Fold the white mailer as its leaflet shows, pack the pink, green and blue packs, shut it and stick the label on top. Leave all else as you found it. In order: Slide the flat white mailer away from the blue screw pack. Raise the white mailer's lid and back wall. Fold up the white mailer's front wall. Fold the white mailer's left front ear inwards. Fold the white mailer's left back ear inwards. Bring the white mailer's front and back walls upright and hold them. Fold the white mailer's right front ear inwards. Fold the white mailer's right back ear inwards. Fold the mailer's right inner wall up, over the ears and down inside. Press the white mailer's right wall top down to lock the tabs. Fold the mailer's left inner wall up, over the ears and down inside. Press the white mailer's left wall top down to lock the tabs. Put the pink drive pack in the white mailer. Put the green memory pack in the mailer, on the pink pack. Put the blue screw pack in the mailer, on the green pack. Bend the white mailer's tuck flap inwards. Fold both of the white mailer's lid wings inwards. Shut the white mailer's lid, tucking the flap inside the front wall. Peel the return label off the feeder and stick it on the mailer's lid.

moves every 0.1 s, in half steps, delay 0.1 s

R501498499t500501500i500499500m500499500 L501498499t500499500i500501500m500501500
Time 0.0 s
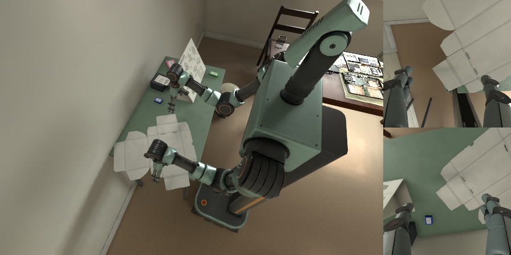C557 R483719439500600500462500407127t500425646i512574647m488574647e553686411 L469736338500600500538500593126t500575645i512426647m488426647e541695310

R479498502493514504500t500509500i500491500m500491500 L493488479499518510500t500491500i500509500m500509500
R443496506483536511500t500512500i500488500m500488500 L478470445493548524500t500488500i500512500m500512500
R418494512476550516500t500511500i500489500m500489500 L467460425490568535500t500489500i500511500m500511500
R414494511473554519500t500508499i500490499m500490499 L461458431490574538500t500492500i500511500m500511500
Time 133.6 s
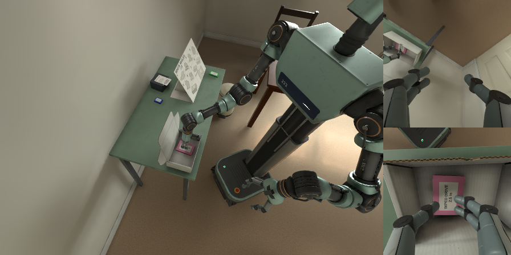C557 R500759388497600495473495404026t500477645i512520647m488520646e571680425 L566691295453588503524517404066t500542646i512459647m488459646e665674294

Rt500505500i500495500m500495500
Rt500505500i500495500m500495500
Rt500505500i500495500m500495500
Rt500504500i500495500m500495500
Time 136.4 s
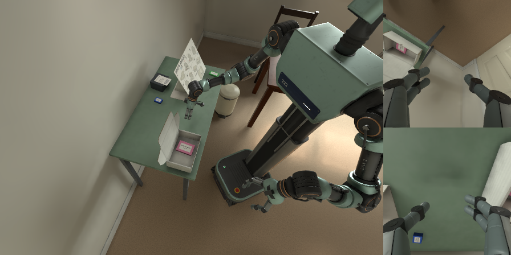C557 R502750443486599499488497401067t500458645i512541647m488541647e584680472 L566691295453588503524517404066t500542646i512459647m488459646e665674294

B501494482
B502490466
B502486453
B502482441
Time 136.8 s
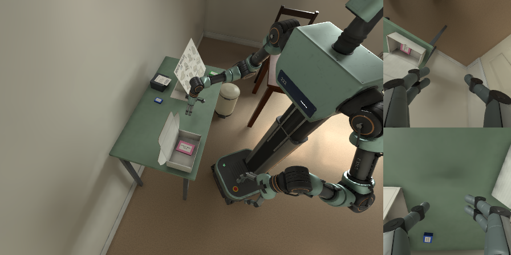C557 R505750454486599500481498402067t500458645i512541647m488541647e587680476 L558691302453588507518517403066t500542646i512459647m488459646e659674294

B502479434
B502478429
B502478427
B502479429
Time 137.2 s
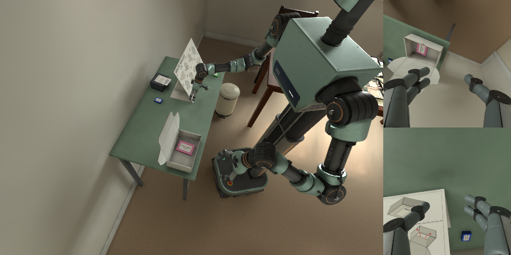C557 R515750488486599503462497408067t500458645i512541647m488541647e599680492 L537691329456588516498517401066t500542646i512459647m488459646e635674300

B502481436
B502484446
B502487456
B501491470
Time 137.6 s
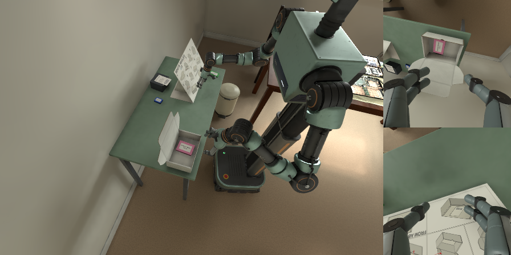C557 R530750516487599505446497416067t500458645i512541647m488541647e615680505 L523691356459588523480516403066t500542646i512459647m488459646e613674310

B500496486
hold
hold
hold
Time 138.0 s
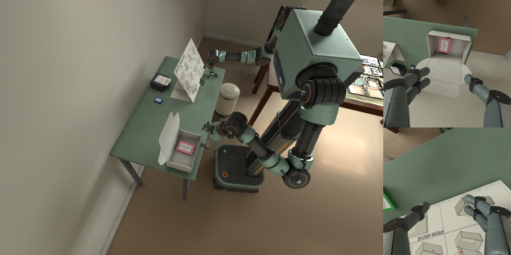C557 R534750522487599506442497418067t500458645i512541647m488541647e620680509 L521691362460588525477516404066t500542646i512459647m488459646e607674313

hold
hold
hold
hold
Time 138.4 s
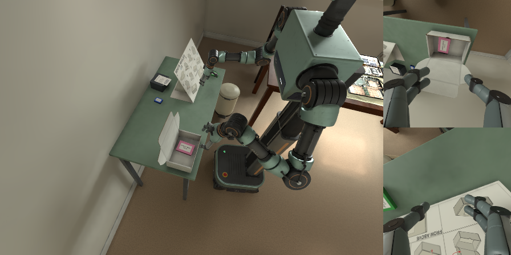C557 R534750521487599506442497418067t500458645i512541647m488541647e620680508 L521691362460588525477517404066t500542646i512459647m488459646e607674313

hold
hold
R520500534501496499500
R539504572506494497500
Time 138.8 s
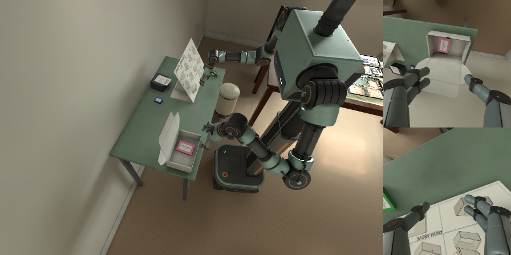C557 R534750522487599506443497418067t500458645i512541647m488541647e620680508 L521691362460588525477517404066t500542646i512459647m488459646e607674313

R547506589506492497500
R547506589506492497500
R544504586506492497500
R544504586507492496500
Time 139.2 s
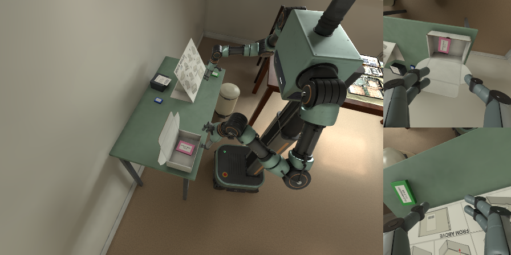C557 R544752540489599509448502415067t500458645i512541647m488541647e625674520 L521691362460588525477516404066t500542646i512459647m488459646e607674313

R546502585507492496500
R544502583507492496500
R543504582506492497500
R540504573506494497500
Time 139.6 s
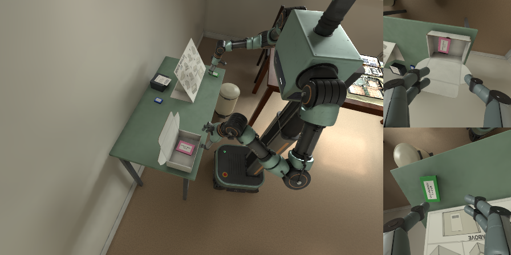C557 R553753559492599513453508412067t500458645i512541647m488541647e629666530 L521691362460588525477517404066t500542646i512459647m488459646e607674313

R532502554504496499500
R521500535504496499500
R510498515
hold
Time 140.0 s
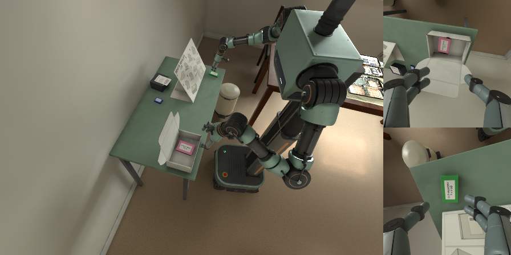C557 R559754570493598516456511411067t500458645i512541647m488541647e630661535 L521691362460588525477516404066t500542646i512459647m488459646e607674313

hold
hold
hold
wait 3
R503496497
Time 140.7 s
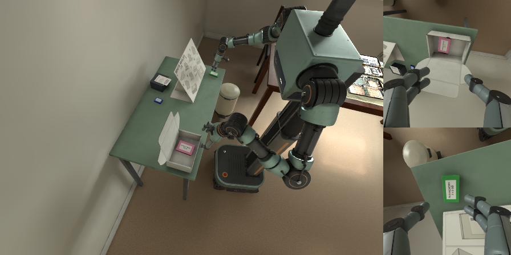C557 R559754570493598516456511411067t500458645i512541647m488541647e630661535 L521691362460588525477516404066t500542646i512459647m488459646e607674313

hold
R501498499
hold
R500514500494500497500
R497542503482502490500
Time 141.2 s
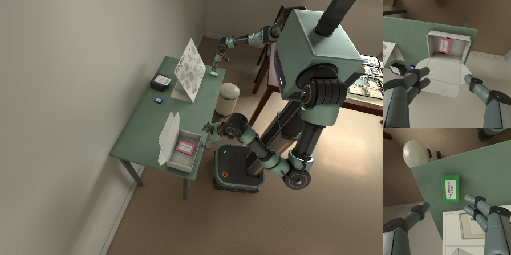C557 R559754570493598516456511411067t500458645i512541647m488541647e630661535 L521691362460588525477516404066t500542646i512459647m488459646e607674313

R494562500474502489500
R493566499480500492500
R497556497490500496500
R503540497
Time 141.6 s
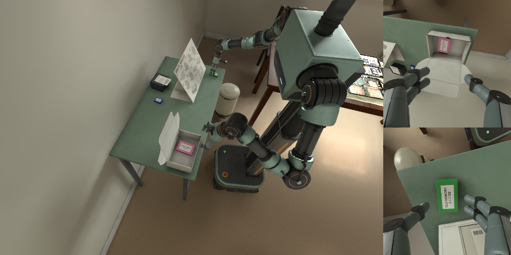C557 R558765570499600501456501410067t500458645i512541647m488541647e615667529 L521691362460588525477516404066t500542646i512459647m488459646e607674313

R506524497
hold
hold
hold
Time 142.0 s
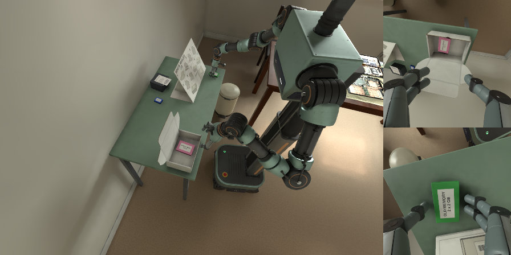C557 R558771569500600500456500410067t500458645i512541647m488541647e608669526 L521691362460588525477516404066t500542646i512459647m488459646e608674313

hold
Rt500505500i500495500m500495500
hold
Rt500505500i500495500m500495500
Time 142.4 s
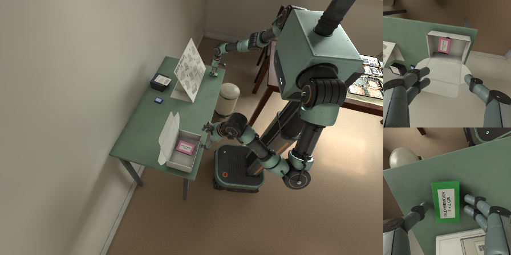C557 R558771569500600500456500410065t500458645i512540647m488540647e608669526 L521691362460588525477516404066t500542646i512459647m488459646e607674313

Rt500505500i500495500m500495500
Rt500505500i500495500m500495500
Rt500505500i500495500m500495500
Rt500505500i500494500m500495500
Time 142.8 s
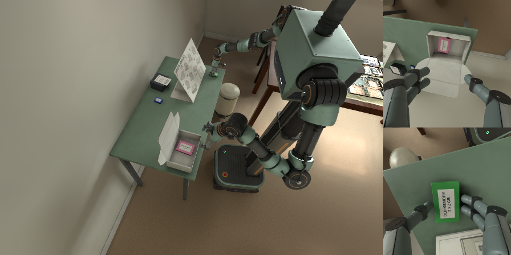C557 R558771569500600500456500410052t500465646i512534647m488534647e608669526 L521691362460588525477517404066t500542646i512459647m488459646e607674313

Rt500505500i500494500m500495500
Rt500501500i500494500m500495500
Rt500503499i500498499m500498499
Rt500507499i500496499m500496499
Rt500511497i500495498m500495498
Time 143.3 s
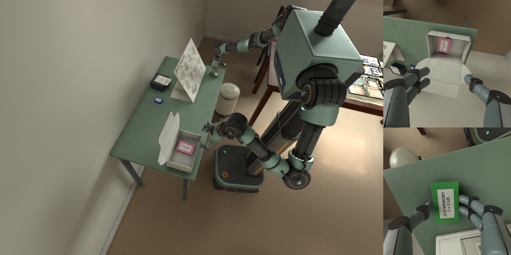C557 R558771569500600500456500410046t500467646i512529647m488530647e608669526 L521691362460588525477517404066t500542646i512459647m488459646e607674313

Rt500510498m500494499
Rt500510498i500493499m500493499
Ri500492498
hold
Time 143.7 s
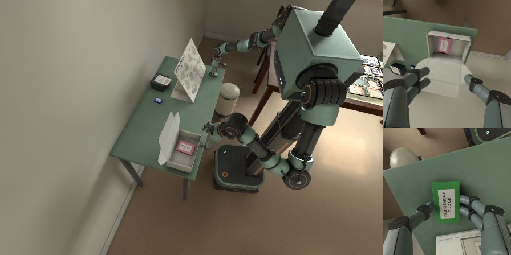C557 R558771569500600500456500410044t500470645i512530647m488530647e608669526 L521691362460588525477516404066t500542646i512459647m488459646e607674313

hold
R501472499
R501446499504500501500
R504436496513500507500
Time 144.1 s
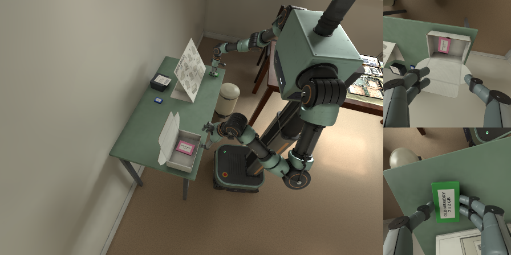C557 R557770569500600500456500410043t500469645i512529646m488530647e610668527 L521691362460588525477517404066t500542646i512459647m488459646e607674313

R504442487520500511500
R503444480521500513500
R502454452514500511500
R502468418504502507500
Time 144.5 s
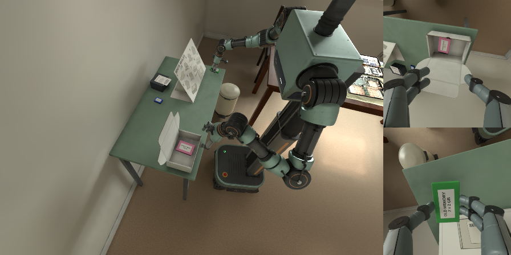C557 R558757568493599513455509411043t500469645i512529646m488530647e628664532 L521691362460588525477516404066t500542646i512459647m488459646e608674313

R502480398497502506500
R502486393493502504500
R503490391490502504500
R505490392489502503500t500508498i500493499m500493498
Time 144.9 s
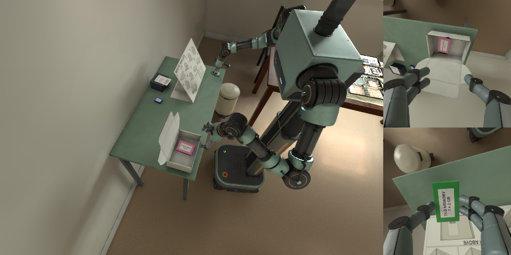C557 R558752548489598514454507412041t500471645i512528646m488529647e637664530 L521691362460588525477516404066t500542646i512459647m488459646e607674313

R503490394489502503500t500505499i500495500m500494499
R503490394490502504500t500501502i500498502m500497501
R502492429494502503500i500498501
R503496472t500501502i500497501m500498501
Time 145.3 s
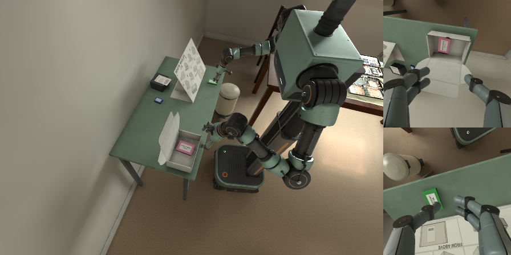C557 R558750525486599507452499412024t500480644i512520645m488521645e642669521 L521691362460588525477516404066t500542646i512459647m488459646e607674313

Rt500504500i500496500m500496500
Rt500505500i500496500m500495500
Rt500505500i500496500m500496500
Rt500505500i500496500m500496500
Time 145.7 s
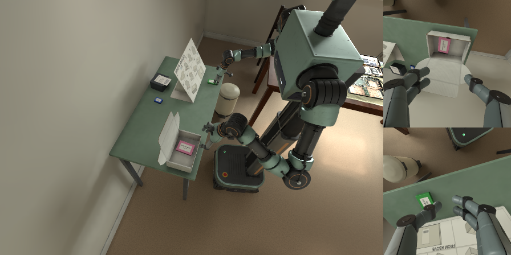C557 R558750521486599506452499412018t500482645i512517646m488518646e643671519 L521691362460588525477517404066t500542646i512459647m488459646e607674313

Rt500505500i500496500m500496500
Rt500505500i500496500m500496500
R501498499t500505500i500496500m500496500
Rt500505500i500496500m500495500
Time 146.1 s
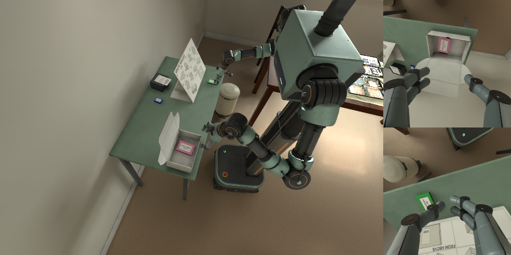C557 R558750522486599506452499412008t500488645i512513646m488513646e643671519 L521691362460588525477517404066t500542646i512459647m488459646e607674313

Rt500505500i500496500m500495500
R501498501t500495500i500503500m500503500
R499502513500496497500t500484500i500512500m500513500
R496506530499492496500t500478500i500521500m500520500
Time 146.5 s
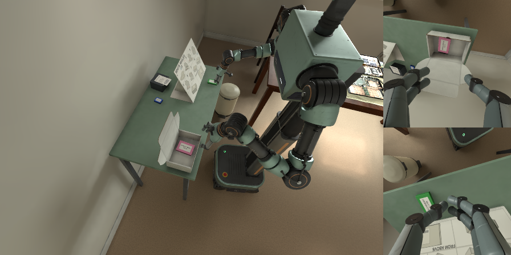C557 R558750522486599506452499412000t500492645i512509646m488509646e643671519 L521691362460588525477517404066t500542646i512459647m488459646e607674313

R493510538497490494500t500475500i500526500m500526500
R492510540499488493500t500478500i500522500m500522500
R492510540499488493500m500515500
R493508538499490493500i500507500
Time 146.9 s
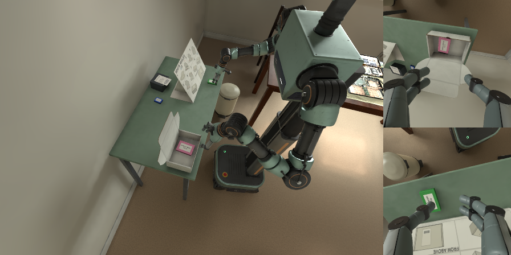C557 R557752529490599504458499409053t500465646i512534647m488534647e638670522 L521691362460588525477517404066t500542646i512459647m488459646e607674313

R493508538499490493500
R493508538499490493500
R493508535497490494500
R493510535499490496500
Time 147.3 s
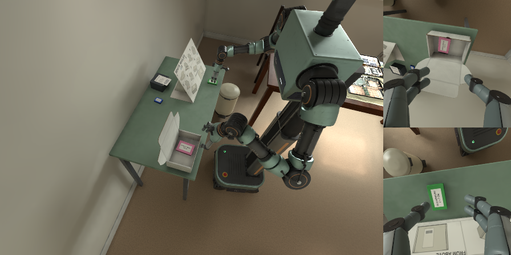C557 R555754537495600502465500406066t500458646i512541647m488541647e632670524 L521691362460588525477517404066t500542646i512459647m488459646e607674313

R493508530499492496500
R495504523499494496500
R499502516500494497500
R500502511501496499500
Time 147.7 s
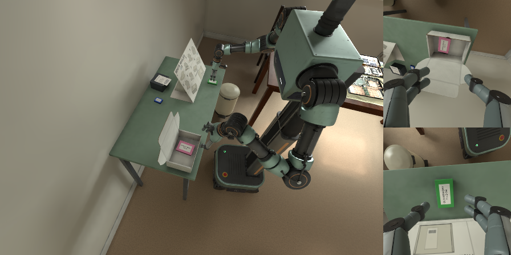C557 R553756543499600500471499404067t500458646i512541647m488541647e626670525 L521691362460588525477516404066t500542646i512459647m488459646e607674313

hold
hold
hold
R500524497
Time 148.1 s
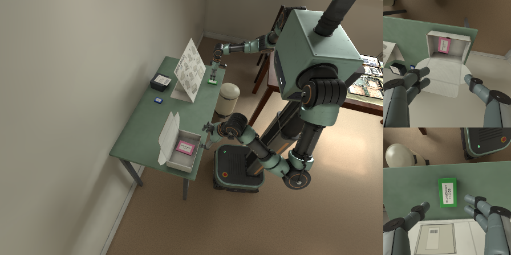C557 R553757545500600500473500404067t500458646i512541647m488541647e625670525 L521691362460588525477517404066t500542646i512459647m488459646e607674313

R499550496
R499558496
R500548497
R501540499
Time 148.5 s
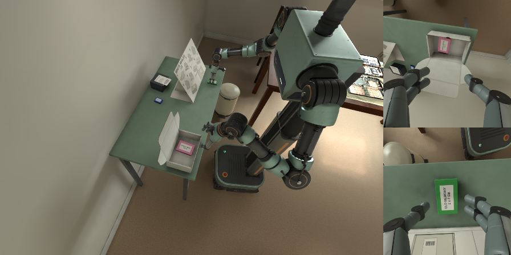C557 R553767545500600500473500404067t500458646i512541647m488541647e621674521 L521691362460588525477516404066t500542646i512459647m488459646e607674313

R503526500
R503512500
hold
hold
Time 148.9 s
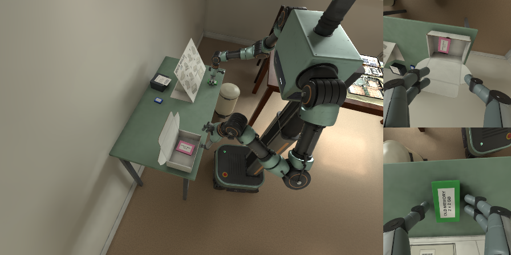C557 R553772544500600500473500404067t500458646i512541647m488541647e618676518 L521691362460588525477517404066t500542646i512459647m488459646e607674313

hold
Rt500504500i500496500m500496500
Rt500505500i500495500m500495500
R503500500501500499500t500505500
Rt500505500i500495500m500495500
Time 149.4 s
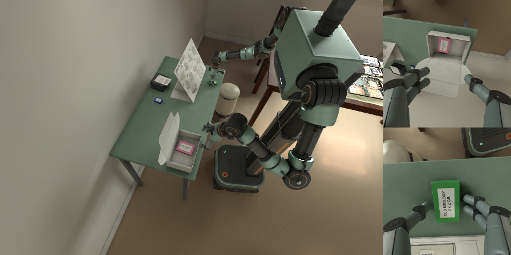C557 R553772544500600500473500404061t500461646i512539647m488539647e618676518 L521691362460588525477517404066t500542646i512459647m488459646e607674313

Rt500505500i500495500m500495500
Rt500505500i500495500m500495500
Rt500505500i500495500m500495500
Rt500505500i500495500m500495500
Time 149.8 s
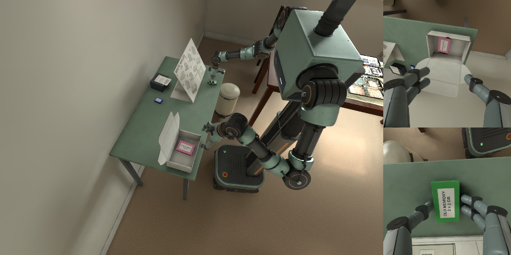C557 R553772544500600500473500404051t500467646i512534647m488535647e618676518 L521691362460588525477517404066t500542646i512459647m488459646e607674313

Rt500505500i500495500m500495500
Rt500501500i500499500m500495500
Rt500502500m500499500
Rt500506498i500496499m500497499
Rt500511497i500493499m500494499
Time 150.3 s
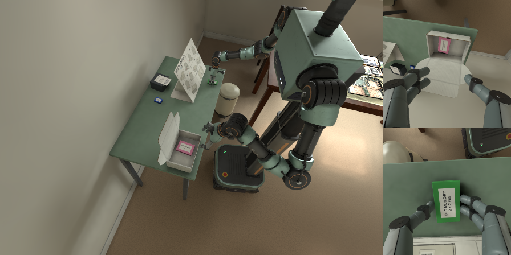C557 R553772544500600500473500404046t500469646i512532647m488532647e618676518 L521691362460588525477517404066t500542646i512459647m488459646e607674313

Rt500512496i500491498m500491498
Rt500511497
Ri500490498
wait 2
R501478499
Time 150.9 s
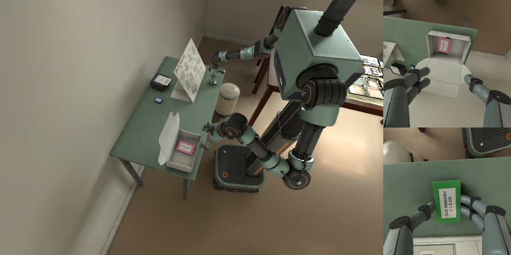C557 R553772544500600500473500404043t500472645i512531646m488532646e618676518 L521691362460588525477517404066t500542646i512459647m488459646e607674313

R503454500
R511430497503504503500
R524418493506510506500
R538418487510516507500
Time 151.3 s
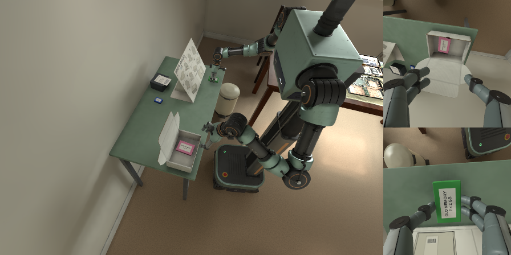C557 R554761544499600502471502404043t500472645i512531646m488532646e624673522 L520691362460588525477517404066t500542646i512459647m488459646e607674313

R548424483514520508500
R544440484511518508500
R530456487507514507500
R516476493
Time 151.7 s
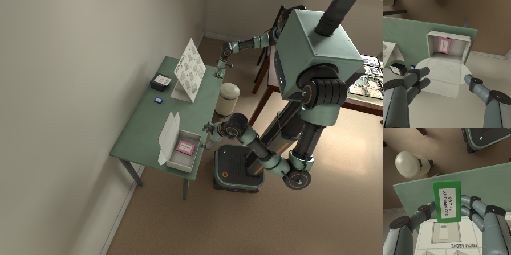C557 R563747542494599511459508409043t500472645i512531646m488532646e639661532 L521691362460588525477517404066t500542646i512459647m488459646e607674313

R506492497
R500498500500500500500
hold
B500501500
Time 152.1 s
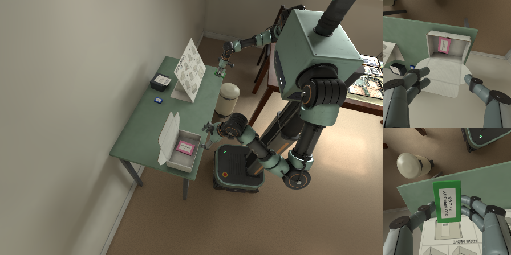C557 R564745541494599512457508410043t500472645i512531646m488532646e642657535 L521691362460588525477517404066t500542646i512459647m488459646e607674313

B502507502
R503498497 B506520505
B511534508
B515546510
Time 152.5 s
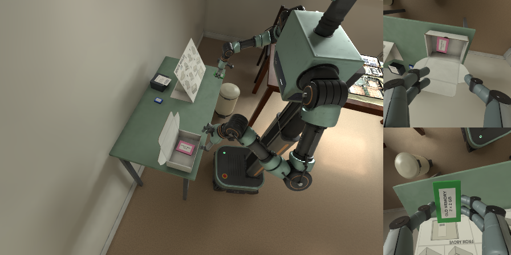C557 R561746537493599511457507410043t500472645i512531646m488532646e639658531 L520690358459588524477516404066t500542646i512459647m488459646e607674310

B517554512
B518558513
B518557513
B516553512
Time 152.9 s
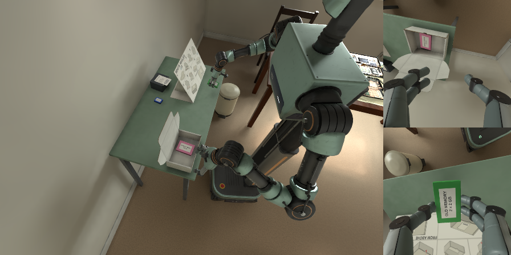C557 R547745509493599512461509408043t500472645i512531646m488532646e627658510 L512692328459588523481517403066t500542646i512459647m488459646e602673287

B513544511
B510533508
B506519505
B504507504
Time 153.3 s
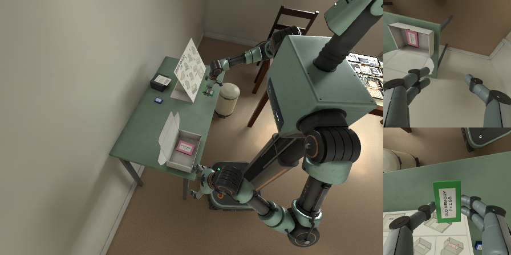C557 R538745489493599512463509407043t500472645i512531646m488532646e617657491 L508692307458588522484517403066t500542646i512459647m488459646e599674268

B511507511
B523515522
B535525534
B543531542
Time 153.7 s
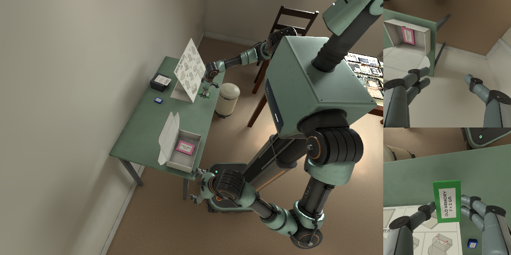C557 R528746484491599510468507406043t500472645i512531646m488532646e607658486 L507690302456588519488515402066t500542646i512459647m488459646e597674263

B544533543
B541531540
B532524532
B521515521
